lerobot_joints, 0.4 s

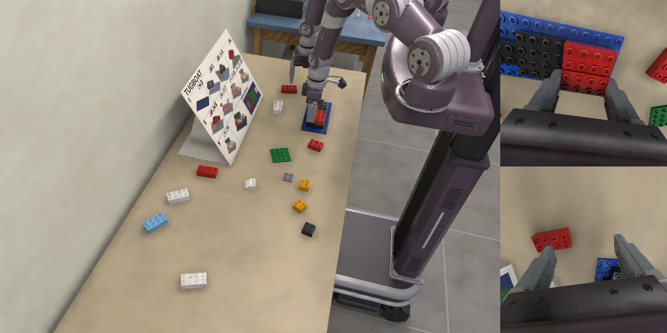R joints 18 56 33 83 0 9 -123, 406 -304 61, -1 0 -100, -97 -25 1, 86. L joints -47 72 9 86 -1 13 49, 341 -111 50, 0 1 -100, -2 100 1, 62. Torso joints 828. Base. Camera 262 1092 954, 17 -68 -71, -96 -26 2
{"right_j1.pos": 18.3, "right_j2.pos": 56.1, "right_j3.pos": 32.6, "right_j4.pos": 83.1, "right_j5.pos": 0.4, "right_j6.pos": 8.6, "right_j7.pos": -123.4, "right_grip.pos": 91, "left_j1.pos": -47.1, "left_j2.pos": 72.4, "left_j3.pos": 8.7, "left_j4.pos": 85.6, "left_j5.pos": -0.7, "left_j6.pos": 13.5, "left_j7.pos": 49.0, "left_grip.pos": 66, "t1.pos": 827.9, "forward.pos": 0.0, "left.pos": 0.0, "turn_left.pos": 0.0}

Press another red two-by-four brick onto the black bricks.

{"right_j1.pos": 18.4, "right_j2.pos": 56.4, "right_j3.pos": 32.4, "right_j4.pos": 82.8, "right_j5.pos": 0.5, "right_j6.pos": 8.9, "right_j7.pos": -123.6, "right_grip.pos": 91, "left_j1.pos": -47.0, "left_j2.pos": 73.9, "left_j3.pos": 8.7, "left_j4.pos": 84.1, "left_j5.pos": -0.7, "left_j6.pos": 13.5, "left_j7.pos": 48.9, "left_grip.pos": 55, "t1.pos": 827.7, "forward.pos": -0.1, "left.pos": 0.0, "turn_left.pos": 0.0}
